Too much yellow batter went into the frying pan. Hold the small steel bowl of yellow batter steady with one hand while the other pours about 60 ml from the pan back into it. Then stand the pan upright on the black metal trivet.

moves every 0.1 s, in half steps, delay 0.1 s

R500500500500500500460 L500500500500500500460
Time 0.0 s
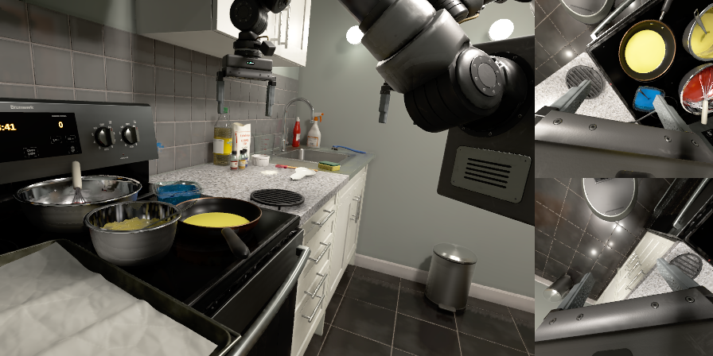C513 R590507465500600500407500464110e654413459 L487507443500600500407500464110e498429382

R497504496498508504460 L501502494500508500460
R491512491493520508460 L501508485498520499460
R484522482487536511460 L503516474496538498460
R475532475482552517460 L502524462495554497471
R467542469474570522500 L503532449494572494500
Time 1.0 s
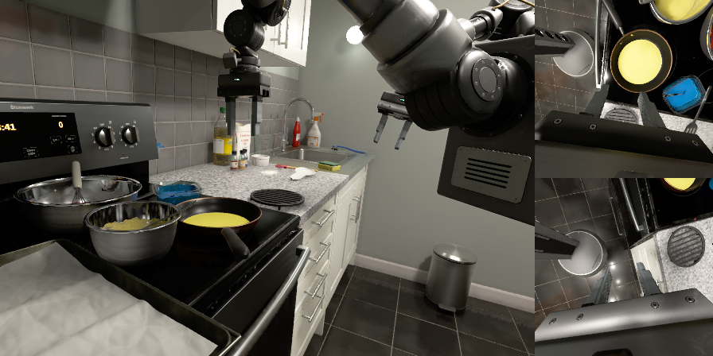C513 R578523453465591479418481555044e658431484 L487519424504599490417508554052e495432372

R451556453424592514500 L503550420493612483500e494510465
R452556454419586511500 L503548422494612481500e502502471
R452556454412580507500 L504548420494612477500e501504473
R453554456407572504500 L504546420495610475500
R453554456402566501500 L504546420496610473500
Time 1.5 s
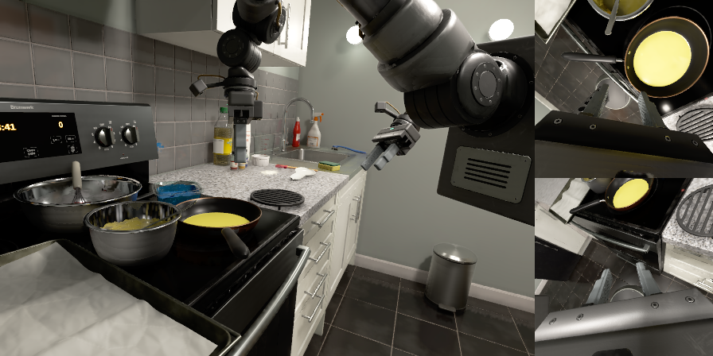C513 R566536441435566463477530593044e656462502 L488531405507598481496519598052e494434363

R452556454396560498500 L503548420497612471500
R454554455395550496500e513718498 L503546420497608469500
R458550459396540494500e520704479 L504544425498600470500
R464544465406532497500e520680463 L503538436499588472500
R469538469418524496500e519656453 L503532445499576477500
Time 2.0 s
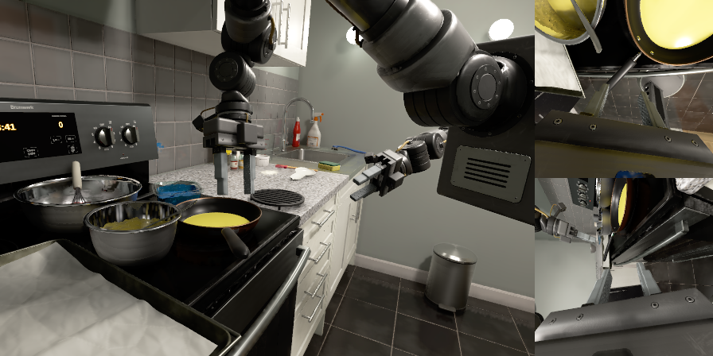C513 R554550430417528452513594533044e659519504 L489543385510595471580509559052e491441355

R477530476436516497500e513618455 L503524456499560481500
R482520483453512499500e509584462 L502518467499544486500
R491514491470508500500e506550476 L501512482499526490500
Re504522488 L499504493500512496500
R500502500 L501500498
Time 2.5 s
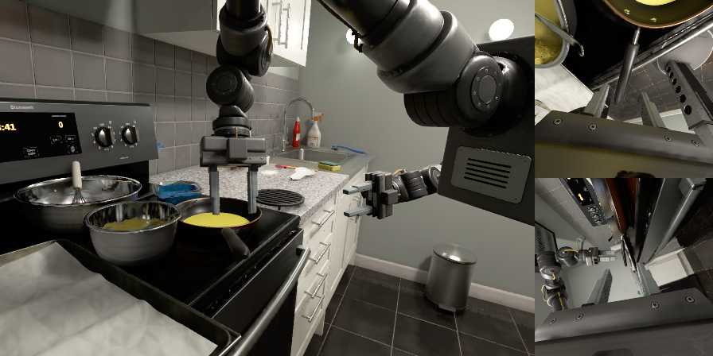C513 R550555426412512453516599496044e661538496 L489548377510594467596500529052e490443353

hold
hold
L500510496
L499524493
L500540487500502500500
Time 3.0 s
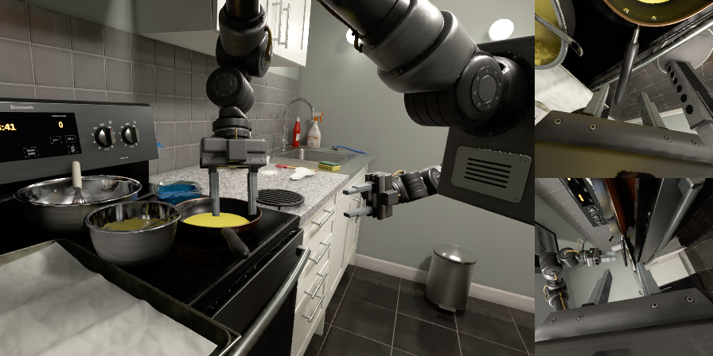C513 R550555427412512453516599496044e661538496 L489549377510594468596500529052e490443353

L500548484
L502552480
L503550481500502500460
L506542485500502500460
L503532490499500502460
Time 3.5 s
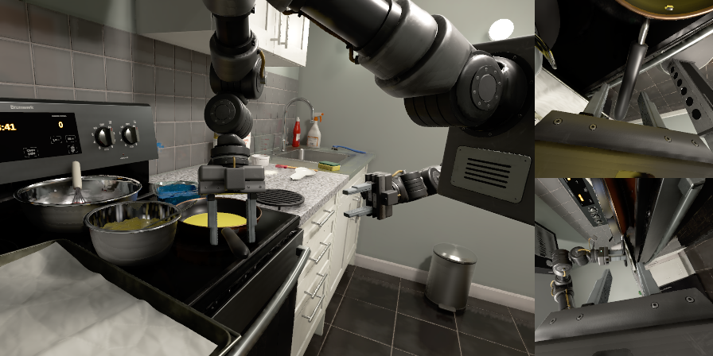C513 R550555427412512453516599496044e661538496 L489560373510594467596499527048e485451352

L503518495499500502460
hold
hold
hold
hold
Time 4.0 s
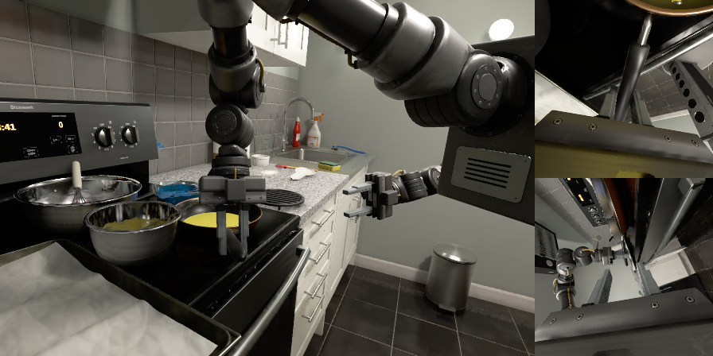C513 R550555427412512453516599496044e661538496 L490563372509594467596500527023e484455351

hold
L513500505500494500500
L529500509500486500500
L550500518500474500500
L564498525501468498500
L575498538501460498500
L581500548500456500500
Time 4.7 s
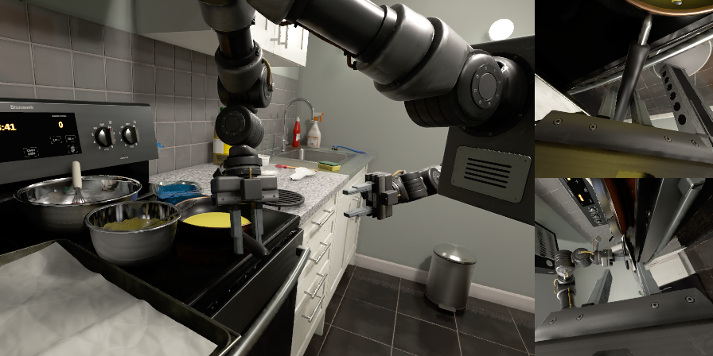C513 R550555427412512453516599496044e661538496 L498563375514594469591500543023e483456352

L585500557500452500500e486520526
L582500563501452498500e487516536
L574498569501450498500
L568498576501450498500
L563500582501450498500
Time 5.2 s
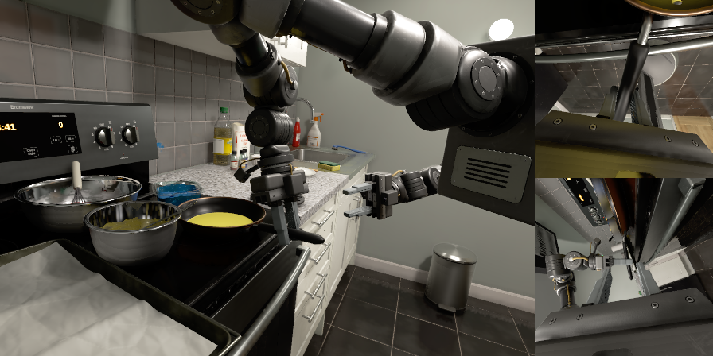C513 R550555427412512453516599496044e661538496 L518563390526594478563501578023e480461362

L556500582502452501500
L546500579502456501500
L534500571503462499515
L522500555501472498500
L515500540501480498500
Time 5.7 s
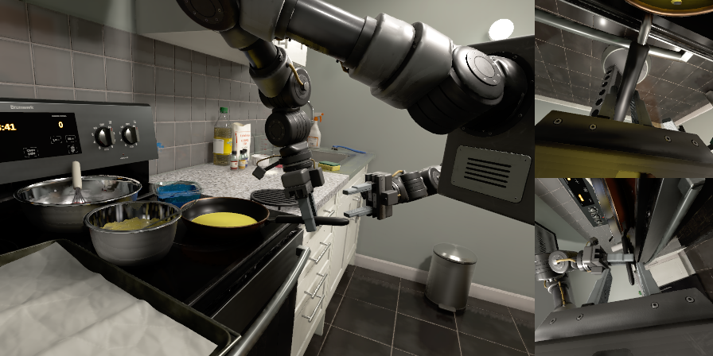C513 R550555427412512453516599496044e661538496 L529563407532594489532500595023e480459374

L508500523
L501500510502496501500
hold
hold
hold
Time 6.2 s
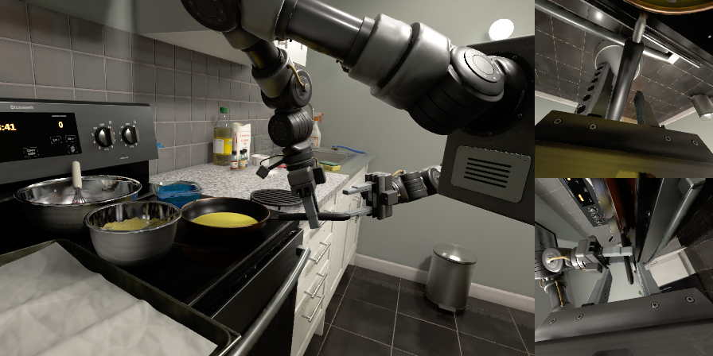C513 R550555427412512453516599496044e661538496 L531563413533594492523500597038e480458378

hold
hold
L494486494
L482470490502502501500
L470450484504504505500
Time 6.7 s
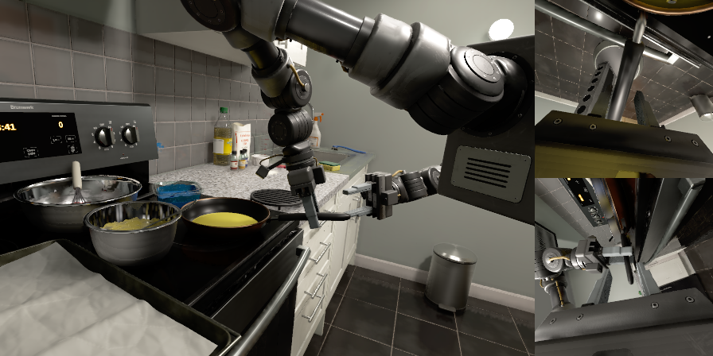C513 R550555427412512453516599496044e661538496 L530562412533594492523500597038e481457375

L460438478506504506500
L445428471507506508500e512500390
L432428466509508509500e515510383
L420438459509510512500e528492394
L409454453511510513500e543462407
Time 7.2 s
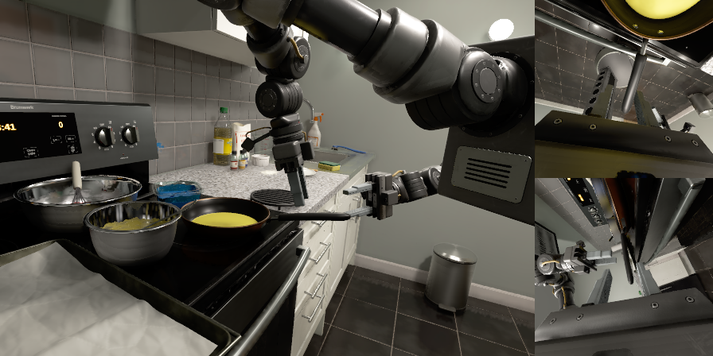C513 R550555426412512453516599496044e661538496 L518546406528596497528495596038e484456350

L396464448512510516500e552456412
L384470442514512517500e554462413
L377472438516514518500
L371476435515514519500
L368484433516514520500
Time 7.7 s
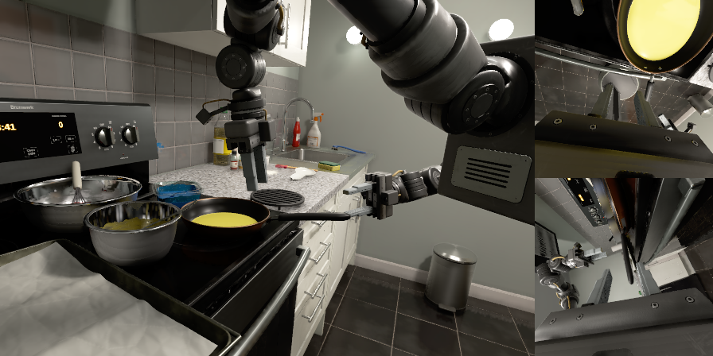C513 R550555427412512453516599496044e661538496 L492538394516598507538487592038e496448330

L368490433516514520500
L370498434516514520500
L368508433516514520500
L370514434515514519500
L372516438515514519500
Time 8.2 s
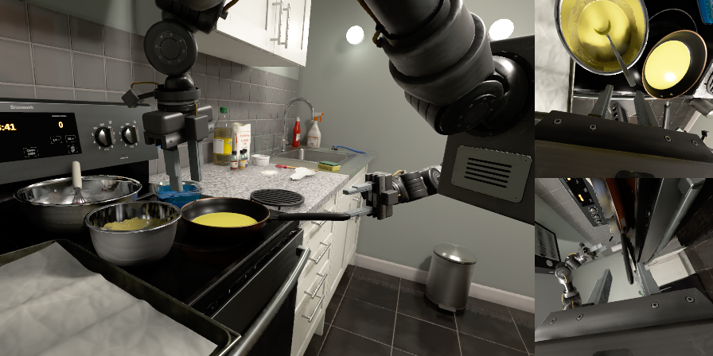C513 R550555427412512453516599496044e661538496 L464537380505598519549481585038e501449322

L383516443513512518500
L401514451512510516500
L420510459510508515500
L442506469508506511500
L461504479505504507500
